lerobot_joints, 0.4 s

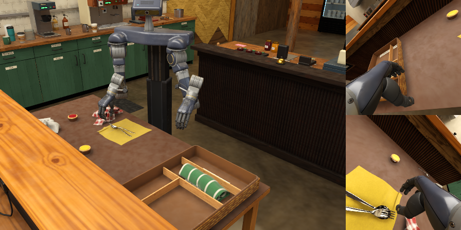R joints -34 3 7 121 -27 -95 38, 402 -127 102, 0 0 -100, 94 -34 0, 37, tips 15 21 124, 24 73 125, 6 73 125, -10 40 66, -21 39 59. L joints 58 31 -24 105 38 -101 -26, 448 383 173, 0 0 -100, -98 18 0, 75, tips 16 -2 124, 21 -92 125, 4 -92 125, -12 -93 121, -28 -94 108. Torso joints 648. Base. Camera 1871 869 964, -84 -32 -44, -36 93 0
{"right_j1.pos": -33.8, "right_j2.pos": 2.7, "right_j3.pos": 6.8, "right_j4.pos": 120.7, "right_j5.pos": -26.5, "right_j6.pos": -95.2, "right_j7.pos": 37.7, "right_grip.pos": 39, "right_thumb_x.pos": 14.9, "right_thumb_y.pos": 20.7, "right_thumb_z.pos": 124.1, "right_index_x.pos": 23.9, "right_index_y.pos": 72.6, "right_index_z.pos": 125.5, "right_middle_x.pos": 5.9, "right_middle_y.pos": 72.8, "right_middle_z.pos": 125.0, "right_ring_x.pos": -9.7, "right_ring_y.pos": 40.1, "right_ring_z.pos": 66.2, "right_little_x.pos": -21.4, "right_little_y.pos": 39.0, "right_little_z.pos": 59.3, "left_j1.pos": 58.1, "left_j2.pos": 31.4, "left_j3.pos": -24.2, "left_j4.pos": 105.0, "left_j5.pos": 37.8, "left_j6.pos": -100.7, "left_j7.pos": -25.7, "left_grip.pos": 79, "left_thumb_x.pos": 15.5, "left_thumb_y.pos": -1.7, "left_thumb_z.pos": 124.5, "left_index_x.pos": 20.7, "left_index_y.pos": -92.1, "left_index_z.pos": 125.1, "left_middle_x.pos": 4.3, "left_middle_y.pos": -92.2, "left_middle_z.pos": 124.8, "left_ring_x.pos": -12.4, "left_ring_y.pos": -92.9, "left_ring_z.pos": 121.3, "left_little_x.pos": -27.6, "left_little_y.pos": -93.6, "left_little_z.pos": 107.6, "t1.pos": 648.3, "forward.pos": 0.0, "left.pos": 0.0, "turn_left.pos": 0.0}

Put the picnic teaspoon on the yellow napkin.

{"right_j1.pos": -22.1, "right_j2.pos": 9.2, "right_j3.pos": 16.0, "right_j4.pos": 114.7, "right_j5.pos": -18.7, "right_j6.pos": -88.3, "right_j7.pos": 21.8, "right_grip.pos": 49, "right_thumb_x.pos": 14.9, "right_thumb_y.pos": 15.9, "right_thumb_z.pos": 124.1, "right_index_x.pos": 23.9, "right_index_y.pos": 77.5, "right_index_z.pos": 125.5, "right_middle_x.pos": 5.9, "right_middle_y.pos": 77.7, "right_middle_z.pos": 125.0, "right_ring_x.pos": -9.7, "right_ring_y.pos": 40.2, "right_ring_z.pos": 66.3, "right_little_x.pos": -21.2, "right_little_y.pos": 39.1, "right_little_z.pos": 59.4, "left_j1.pos": 58.1, "left_j2.pos": 31.4, "left_j3.pos": -24.2, "left_j4.pos": 105.0, "left_j5.pos": 37.8, "left_j6.pos": -100.7, "left_j7.pos": -25.7, "left_grip.pos": 79, "left_thumb_x.pos": 15.5, "left_thumb_y.pos": -1.7, "left_thumb_z.pos": 124.5, "left_index_x.pos": 21.5, "left_index_y.pos": -92.6, "left_index_z.pos": 125.4, "left_middle_x.pos": 4.4, "left_middle_y.pos": -92.5, "left_middle_z.pos": 124.6, "left_ring_x.pos": -12.5, "left_ring_y.pos": -93.3, "left_ring_z.pos": 121.2, "left_little_x.pos": -27.6, "left_little_y.pos": -93.7, "left_little_z.pos": 107.5, "t1.pos": 648.2, "forward.pos": 0.0, "left.pos": 0.1, "turn_left.pos": 0.0}
